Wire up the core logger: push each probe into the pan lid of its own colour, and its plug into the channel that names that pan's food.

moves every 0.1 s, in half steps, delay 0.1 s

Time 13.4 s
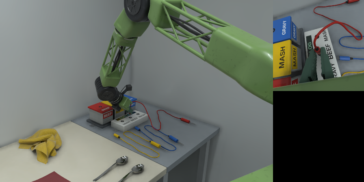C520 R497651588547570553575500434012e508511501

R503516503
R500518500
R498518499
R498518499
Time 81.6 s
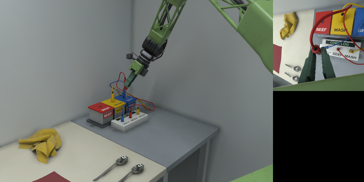C520 R485615579445583496533526591015e552478509

R400500525526510512500
R408508540528514508500
R417518547525514505500
R433538545523516501500
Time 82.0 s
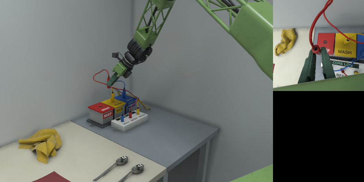C520 R465615586440578516539511592015e540480506

R450554536520516498500
R470558519511512496500
R488548508505508497500
R499528502503506497500
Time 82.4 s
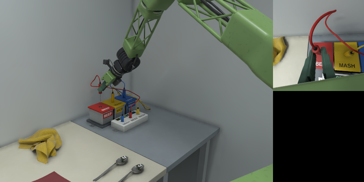C520 R456626592443577529547501588015e530490506

R500508500
hold
hold
hold
R500500500
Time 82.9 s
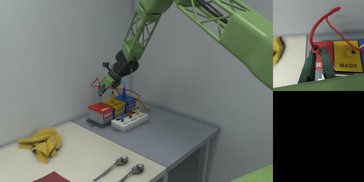C520 R456628592444577531549500587015e529492506

R500502500
R500512500
R497522500
R497526500
R498522499
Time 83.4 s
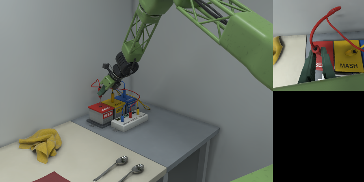C520 R455631592444577531549500587015e528494507

R500510500
R500504500
hold
hold
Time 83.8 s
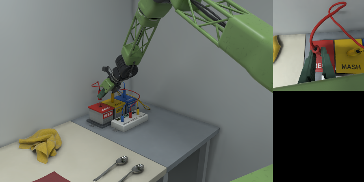C520 R455634592444577531549500587015e528496508

R500510500
R500522500
R500530500
R500528500
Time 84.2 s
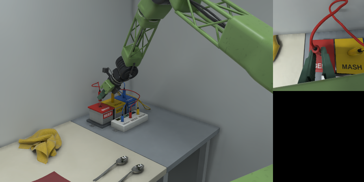C520 R455636592444577531549500587016e527499509

R501534498
R500538497
R498544499
R497546500
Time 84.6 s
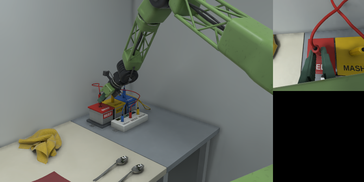C520 R455640592443576532549500587015e527501510

R497536500
R497528500
hold
R498520499
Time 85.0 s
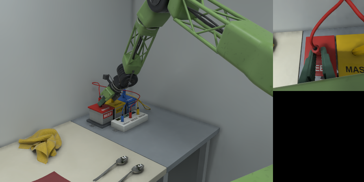C520 R455644592443576532549500587015e526504511

R498510499
R500498497
R500496497
hold
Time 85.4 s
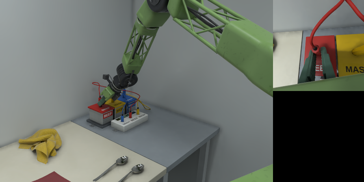C520 R455644592444577532549500587015e527504510

hold
R500496497500500500516
hold
hold
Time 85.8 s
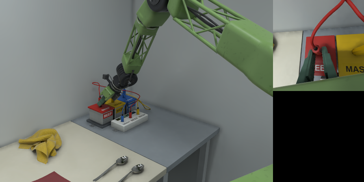C520 R455643592444576532549500587031e526503510

hold
R505492497
R515480492
R526462485500500500503
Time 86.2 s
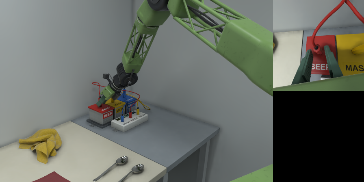C520 R456642591444577532549500587031e527502510

R535446480
R541432477500498500512
R541424477
R535426480498500499514
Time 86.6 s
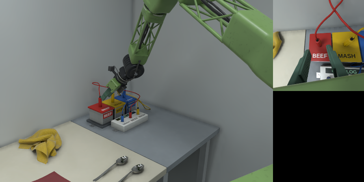C520 R464630587444576531548500587044e532490507

R531428482
R525440487500500500509
R519456490500500500500
R510476495
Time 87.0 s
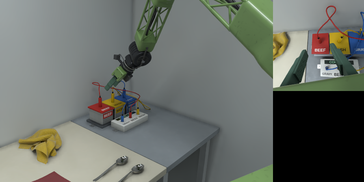C520 R470614583444577532549500587060e539474501

hold
R501500498
hold
hold
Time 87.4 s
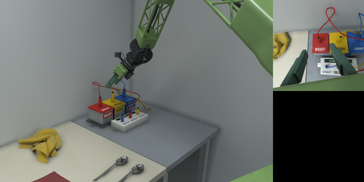C520 R471613583444577531549500587060e539473500

hold
R499500502
hold
R500500500
hold
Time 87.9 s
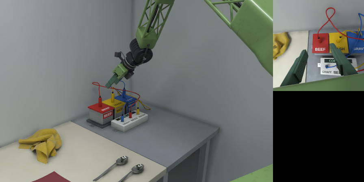C520 R471613583444577531549500587060e539473500

hold
hold
hold
hold
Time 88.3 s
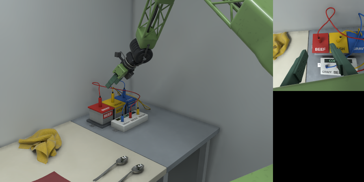C520 R471613583444577531549500587060e539473500

hold
hold
hold
hold
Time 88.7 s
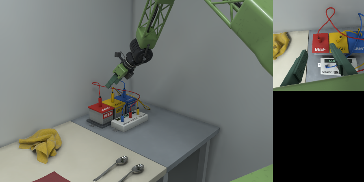C520 R471613583444577531549500587060e539473500

done
